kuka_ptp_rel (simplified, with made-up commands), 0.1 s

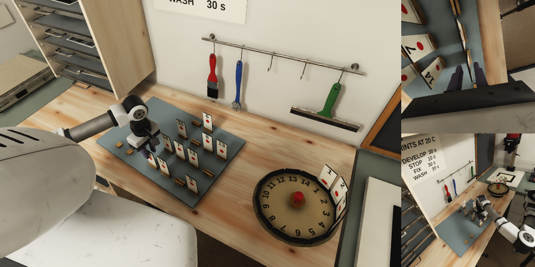R joints -85 98 80 124 78 94 68, 600 144 109, 0 0 -100, -95 31 0, 26. Torso joints 646. Base. Camera 119 -261 844, 63 25 -74, 31 -95 -5

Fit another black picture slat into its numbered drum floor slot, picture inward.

GRIP(0.0)
